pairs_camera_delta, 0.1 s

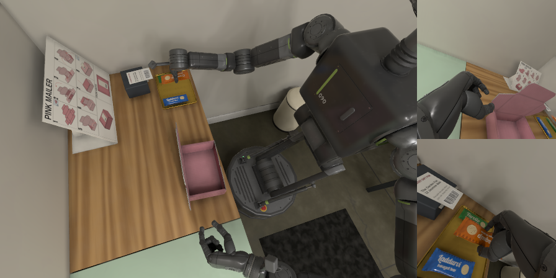R -160 -304 984, -5 43 90, -22 -89 41, 25, tips 15 19 124, 15 73 125, 7 44 70, -10 41 62, -21 40 56. L 1 265 605, -41 -61 68, 90 -36 23, 13, tips 15 -27 124, 15 -66 126, 7 -44 75, -10 -40 66, -22 -39 60. Base. Camera 1665, 6 -43 -90

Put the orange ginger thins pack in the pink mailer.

R: position x=+1 y=+4 z=-2 rotation rx=+0.1 ry=-0.8 rz=-0.7 grip=-15 thumb thumb_x=+0 thumb_y=+2 thumb_z=-1 index index_x=+0 index_y=-3 index_z=+0 middle middle_x=+0 middle_y=+0 middle_z=+0 ring ring_x=+0 ring_y=+0 ring_z=+0 little little_x=+1 little_y=+0 little_z=+1 | L: position x=+0 y=+0 z=+0 grip=+1 thumb thumb_x=+0 thumb_y=+0 thumb_z=+0 index index_x=+0 index_y=+0 index_z=+0 middle middle_x=+0 middle_y=+0 middle_z=+0 ring ring_x=+0 ring_y=+0 ring_z=+1 little little_x=+1 little_y=+0 little_z=+0 | base forward=+0 left=+0 turn_left=+0.0
